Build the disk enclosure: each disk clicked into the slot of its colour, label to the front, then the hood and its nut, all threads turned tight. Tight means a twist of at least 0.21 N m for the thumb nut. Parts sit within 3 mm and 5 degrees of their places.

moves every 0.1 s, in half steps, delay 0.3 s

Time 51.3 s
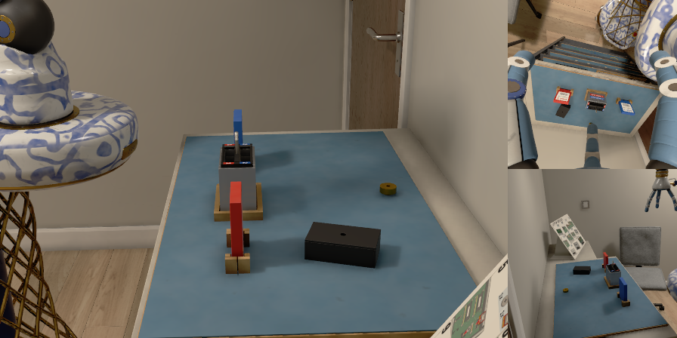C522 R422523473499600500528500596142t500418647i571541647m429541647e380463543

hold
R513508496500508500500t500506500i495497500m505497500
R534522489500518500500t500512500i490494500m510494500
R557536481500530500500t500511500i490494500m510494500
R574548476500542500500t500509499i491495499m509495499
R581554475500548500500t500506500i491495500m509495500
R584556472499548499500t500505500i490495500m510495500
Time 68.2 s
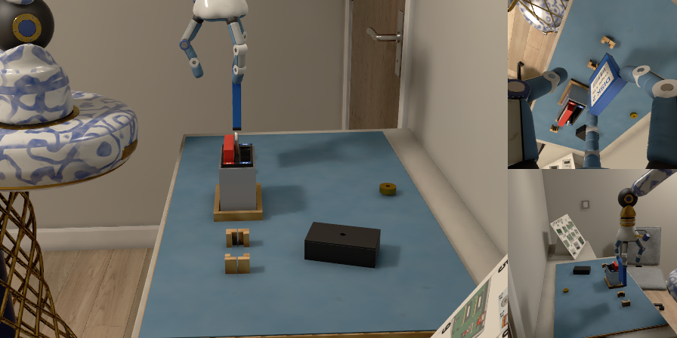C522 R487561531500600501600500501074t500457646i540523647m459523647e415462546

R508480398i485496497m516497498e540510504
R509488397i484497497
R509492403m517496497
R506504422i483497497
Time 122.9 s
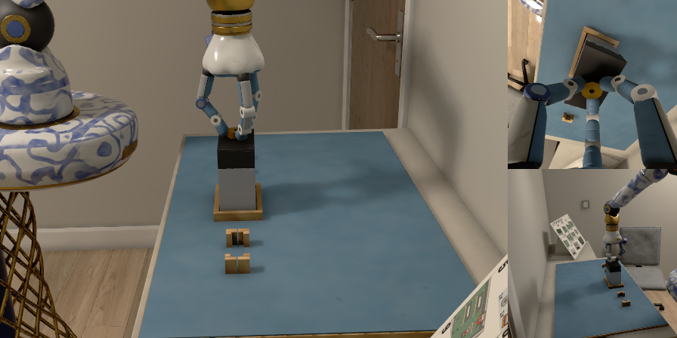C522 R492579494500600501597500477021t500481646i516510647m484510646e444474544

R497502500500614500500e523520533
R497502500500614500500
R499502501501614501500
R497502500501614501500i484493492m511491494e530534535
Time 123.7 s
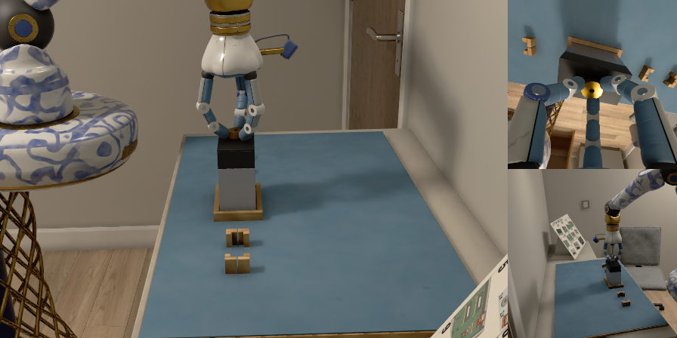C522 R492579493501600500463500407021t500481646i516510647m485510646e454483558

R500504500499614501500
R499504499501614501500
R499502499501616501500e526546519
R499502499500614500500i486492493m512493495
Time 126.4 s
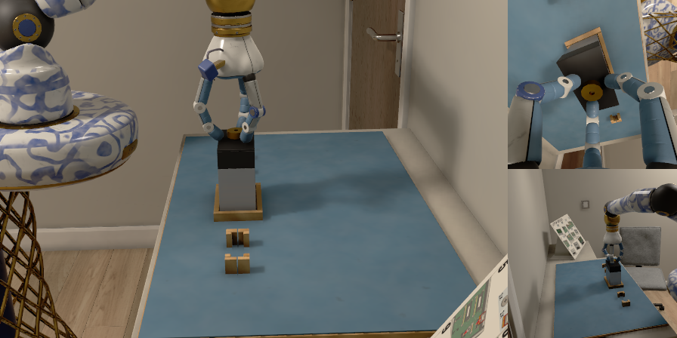C522 R492579494500600499429500571035t500475646i522513647m478513647e467503571

R499498501499386499500
R499500501500386500500
R500500500500386500500e475464474
R501498499499386499500
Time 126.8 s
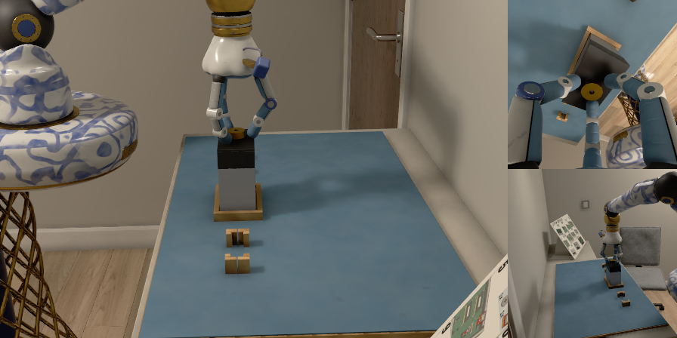C522 R492579494500600499400500492035t500475646i522513647m478513647e462495567

R500498500499412499500
R500498500500458500500
hold
R500500500500500500500
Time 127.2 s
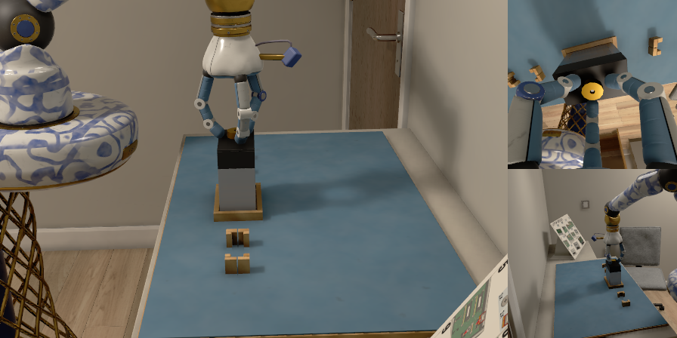C522 R492579494501600499439500421035t500475646i522513647m478513647e457486562

hold
hold
R500498500
Rt500502501i497498500m503498500
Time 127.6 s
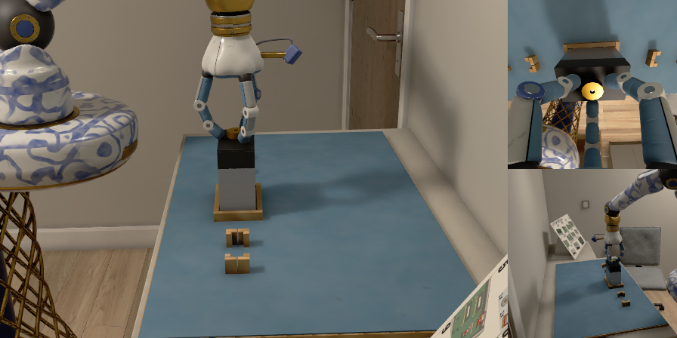C522 R492579494501600499447500415035t500475646i522513647m478513647e455485560

R500498497t500504501i496497500m505497500
Rt500504500i495497500
R500500500t500506500i495497500m505497500
Rt500506500i495497500m505497500
Rt500500499i495497500m501500500
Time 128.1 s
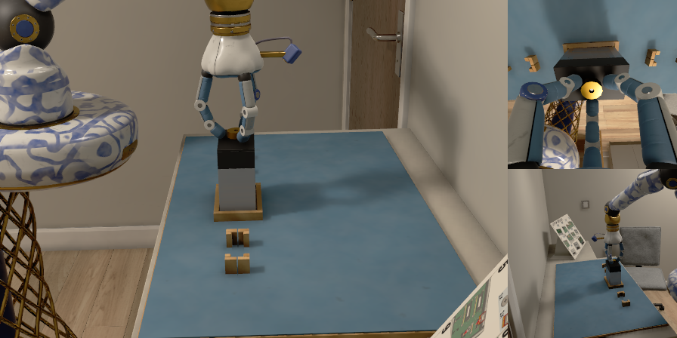C522 R492579493501600499447500415028t500478647i519511647m481511647e455484560

Rt500505498i494497497m506496497
Rt500513494i486492491m515491491
Rt500516493i483490489m518489489
hold
R500498500500504500500
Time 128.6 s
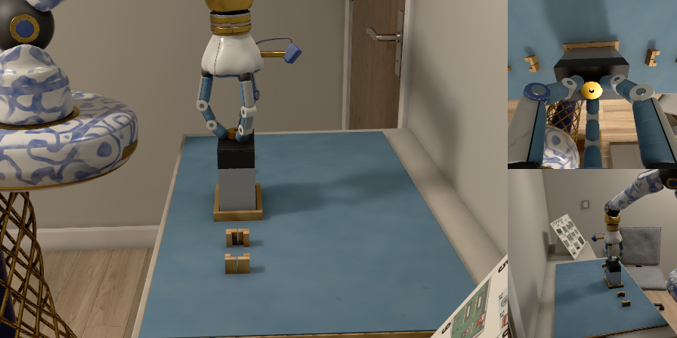C522 R492579493501600499447500415023t500480647i516509647m483510647e455484560

R500498500500526500500m516488491
R500498500500548500500
R500498500500552500500e517520517
R500498500500546500500
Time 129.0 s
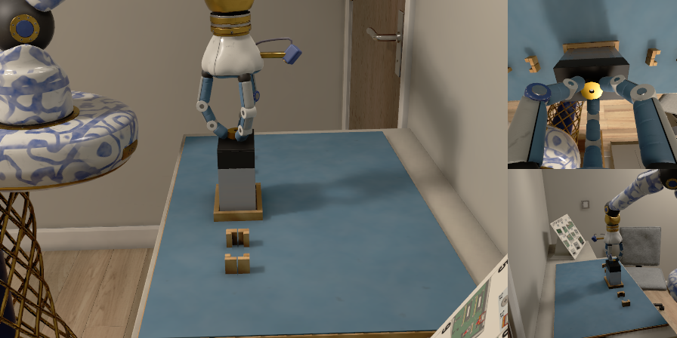C522 R492579493501600499441500420021t500481647i515509646m485510646e456485560

R501498499500544500500t500515493i482491490m516487490
R500498497500542500500t500517492i480489488m518485488
R500498497500542500500t500519490i477489486m520484486
R500498497500542500500t500520490i476488485m521483485
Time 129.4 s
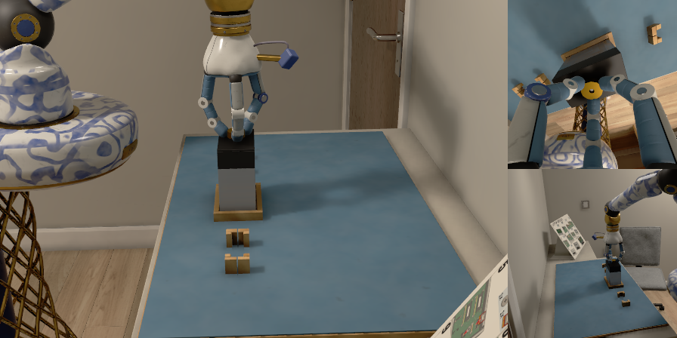C522 R492579494500600499416500446021t500481647i516508646m485511646e458489563

R500498497500542500500
R500498497500542500500m521482485
R500498497500542500500e513520510
R500498497500544500500
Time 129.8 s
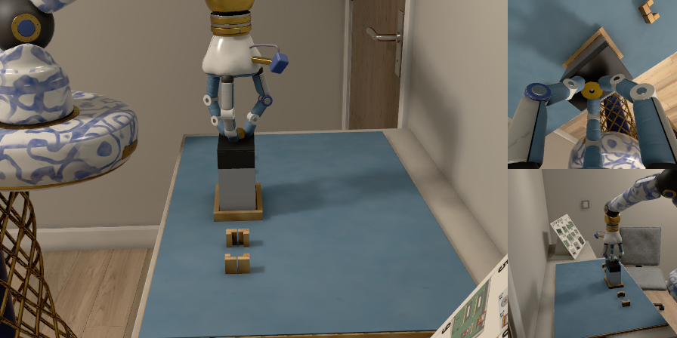C522 R492579494500600499404500471021t500481646i516508646m485511646e460491565

R499498496500544500500i474491485m519483486
R499500496500540500500
R499500496500524500500i473494485m519482486
R499498499499508501500t500517492i477497488m518481487
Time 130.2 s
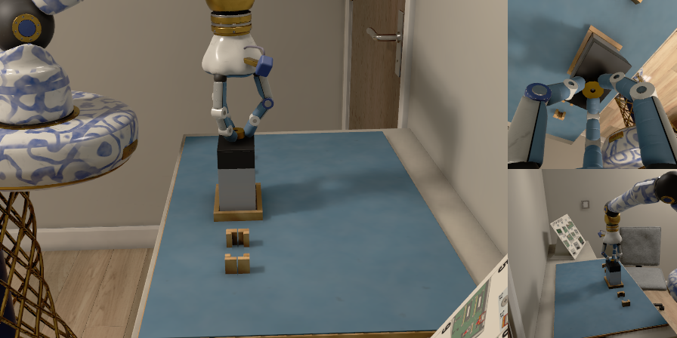C522 R492579494500600499400500506020t500481646i517505646m486510646e463495567

Rt500518490i474496486m520479485
hold
R500498500500502500500i474497486
R499498501500512500500i474498486m520478485
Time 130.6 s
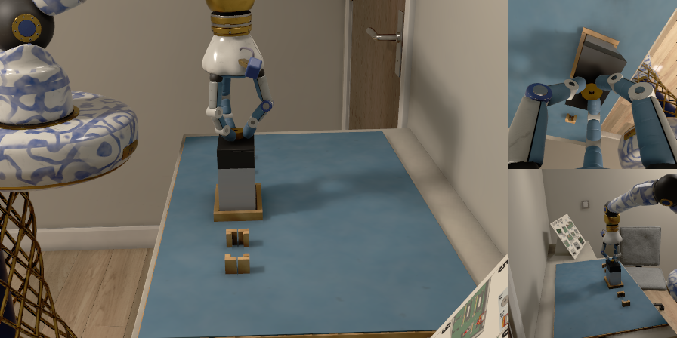C522 R492579493500600499401500516020t500482646i516504646m485512646e463496568

R499498501500524500500
R499498501500530500500
R499498501500528500500i473500486m519476485
R499498501500518500500
Ri472501486m518475484
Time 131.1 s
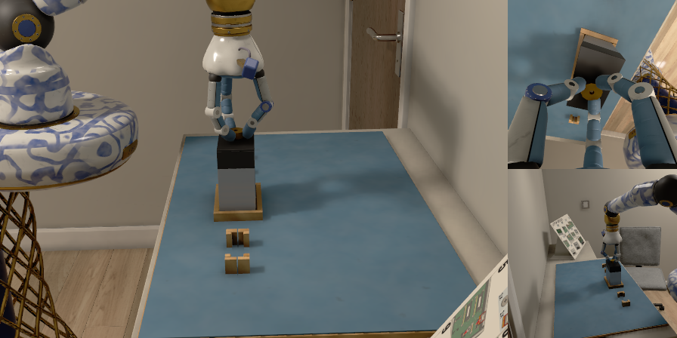C522 R492579493500600499403500525019t500482646i516504646m485512646e464497568

hold
Ri471503486m518474484
Rt500513494i478499489m517482488
Rt500505498i493500497m505493497
